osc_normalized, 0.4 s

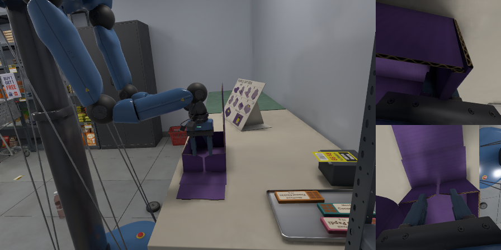R 478 -124 888, 2 0 -100, -99 15 -2, 49. L 526 117 823, 37 -5 -93, 15 99 1, 14. Base. Camera 460 -880 1222, -4 96 -28, 100 1 -9

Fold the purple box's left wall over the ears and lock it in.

[0.000, 0.000, 0.000, 0.000, 0.000, 0.000, -0.07, 0.002, 0.015, -0.004, 0.033, -0.002, 0.010, 0.45, 0.000, 0.000, 0.000]
